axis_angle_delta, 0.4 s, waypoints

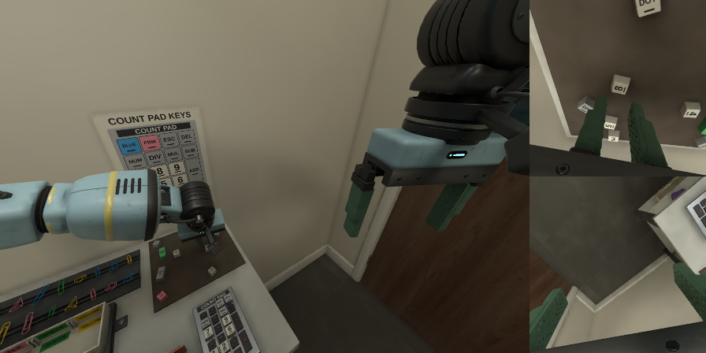R 385 -197 305, 0 0 -100, 0 100 0, 110. L 617 139 46, 36 12 -93, -31 95 1, 23. Base. Camera 225 -8 473, 87 -8 -49, -9 -100 0

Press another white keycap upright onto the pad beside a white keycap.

right position: 0.0 0.0 0.0
left position: -0.1 -0.1 -0.4; rotation: -0.14 -0.98 0.12 0.2
base: 0.0 0.0 0.0
